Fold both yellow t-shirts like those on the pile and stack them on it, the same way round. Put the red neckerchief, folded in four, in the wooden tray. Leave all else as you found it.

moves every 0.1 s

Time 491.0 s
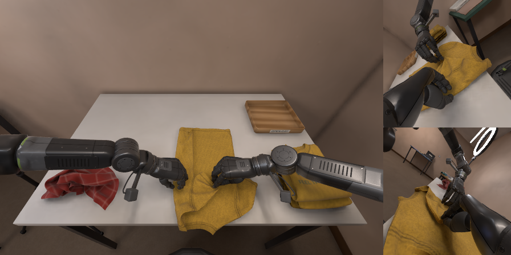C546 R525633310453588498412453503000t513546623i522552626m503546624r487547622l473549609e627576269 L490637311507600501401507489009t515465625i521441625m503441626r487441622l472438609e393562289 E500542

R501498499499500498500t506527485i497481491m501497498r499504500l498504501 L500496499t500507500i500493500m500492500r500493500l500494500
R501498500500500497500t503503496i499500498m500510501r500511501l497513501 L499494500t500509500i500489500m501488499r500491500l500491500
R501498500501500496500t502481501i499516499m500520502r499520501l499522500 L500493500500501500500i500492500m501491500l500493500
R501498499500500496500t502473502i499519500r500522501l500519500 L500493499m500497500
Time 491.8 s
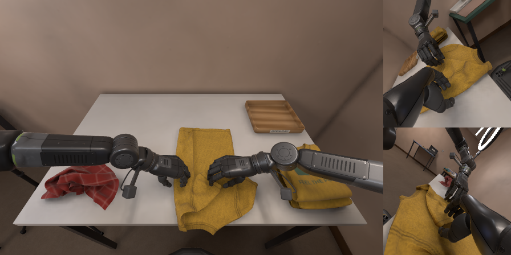C546 R527632310461592498408461503037t515520625i520573626m504572625r488572622l472574609e627571272 L490633311507600501401507490027t515474625i521432625m504432625r487432622l472430609e393559289 E500542

R501499499500500496500 L499494499
R501498499500500496500 L500494499
R501498499500500497500 L500494499
R501499499500500498500
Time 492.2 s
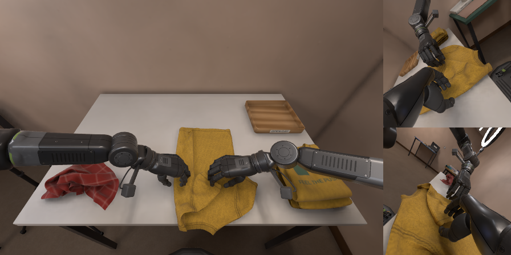C546 R528632310465594498406465503036t515521624i520572626m504572625r488572622l472574609e627568273 L490631311507600500401507490027t515474625i521433625m504432625r487432622l472430609e393558289 E500542

R500499500
hold
hold
hold
R504496499500500498500 L502493499500500501500
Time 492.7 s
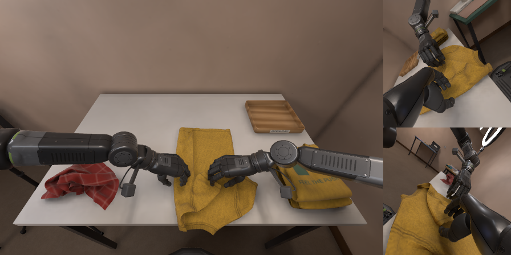C546 R528632310466594498406466503036t515521624i520572626m504572625r488572622l472574609e627568273 L490631311507600500401507490027t515474625i521433625m504432625r487432622l472430609e392558289 E500542

R509493499500500495500 L504487498500501502500
R515488501500500492500 L509479498500502503500
R518486502500500490500 L512476497500502504500
R520483506500500489500 L517477496500503504500
